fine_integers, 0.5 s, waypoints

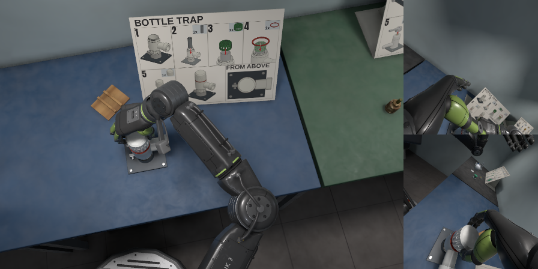R 510 -66 174, 0 1 -100, -14 99 1, 53, tips 15 13 124, 24 80 125, 6 80 125, -10 42 56, -22 42 51. L 416 173 424, 53 -83 -18, -79 -56 24, 96, tips 15 12 123, 21 -106 124, 4 -106 125, -13 -107 122, -28 -104 102. Base. Camera 206 -273 1096, 33 4 -94, 8 -100 -1
50976,-6631,17444,-2130,31300,99,5282,1496,1256,12431,2402,8032,12530,642,8044,12512,-1037,4196,5620,-2191,4174,5063,41620,17317,42358,18341,-7238,13324,9600,1506,1196,12310,2111,-10563,12424,395,-10617,12530,-1256,-10691,12154,-2814,-10437,10222,0,0,0

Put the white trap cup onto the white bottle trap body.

51022,-6523,16551,-2062,31324,66,3855,1539,2709,12243,2267,7293,12464,631,7288,12317,-1012,4179,5643,-2154,4173,5053,41630,17398,42341,18341,-7248,13332,9600,1503,1195,12310,2112,-10562,12425,395,-10616,12531,-1257,-10692,12153,-2815,-10436,10223,5,-4,-1
